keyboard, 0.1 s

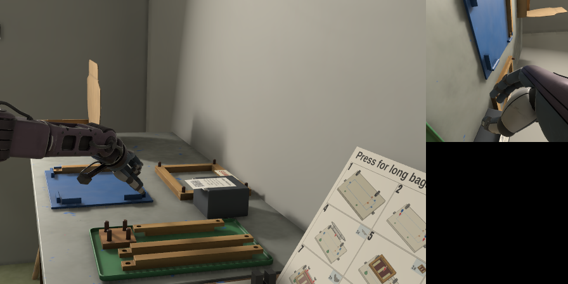R -157 387 1206, 63 75 22, -32 -1 95, 29, tips 12 19 104, 20 60 105, 5 60 105, -8 34 56, -18 32 50. Base. Camera 474, 1 22 98, 100 -5 0

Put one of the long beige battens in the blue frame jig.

> d11 s21
